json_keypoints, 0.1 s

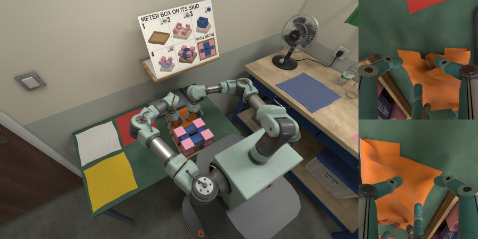R 530 -73 40, -1 0 -100, -97 26 1, 66, tips 0 -41 147, 36 20 147, -36 21 147. L 536 84 43, -1 1 -100, 99 16 -1, 65, tips 0 41 147, 35 -20 146, -35 -20 146. Base. Camera -51 368 993, 51 -29 -81, -50 -87 0
{"right": {"points": [530.4, -73.0, 160.2, 571.1, -84.2, 39.9, 488.1, -61.9, 40.5], "thumb": [0.0, -40.7, 146.6], "index": [35.7, 20.3, 146.5], "middle": [-35.5, 20.8, 146.7]}, "left": {"points": [537.3, 83.4, 162.8, 578.2, 91.0, 42.4, 493.9, 77.3, 43.3], "thumb": [0.0, 41.0, 146.9], "index": [35.2, -20.3, 146.1], "middle": [-35.1, -20.4, 146.4]}, "base": [0.0, 0.0, 0.000]}

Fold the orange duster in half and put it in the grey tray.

{"right": {"points": [530.7, -72.9, 157.7, 571.4, -84.5, 37.4, 488.1, -61.4, 38.1], "thumb": [0.0, -39.9, 146.4], "index": [36.0, 20.6, 146.6], "middle": [-35.2, 21.7, 146.5]}, "left": {"points": [536.6, 82.5, 161.5, 574.9, 88.4, 41.4, 497.7, 77.9, 41.6], "thumb": [0.0, 36.0, 145.9], "index": [30.2, -17.3, 145.1], "middle": [-30.1, -17.4, 145.4]}, "base": [0.0, -0.1, 0.000]}
